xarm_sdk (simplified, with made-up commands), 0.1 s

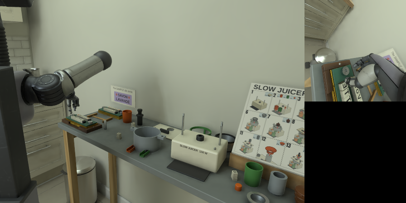R 494 -89 912, 0 0 -100, 99 -14 0, 22, tips 13 16 104, 13 64 105, 5 36 62, -8 34 55. Base. Camera -739 -522 1331, 96 -3 -28, -3 -100 2
arm.set_servo_cartesian([493.8, -89.4, 912.0, -179.9, 0.0, 81.8])
arm.set_gripper_position(231)
arm.move_thumb(12.8, 15.6, 104.4)
arm.move_index(13.0, 63.9, 105.1)
arm.move_middle(5.2, 36.2, 62.0)
arm.move_ring(-8.2, 33.6, 55.0)
base.move(0.0, 0.0, 0.0)

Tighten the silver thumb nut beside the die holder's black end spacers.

arm.set_servo_cartesian([477.6, -108.7, 912.9, -179.9, 0.0, 103.5])
arm.move_thumb(13.2, 15.4, 104.4)
arm.move_index(13.0, 64.0, 105.1)
arm.move_middle(5.2, 36.2, 62.1)
arm.move_ring(-8.2, 33.7, 54.8)
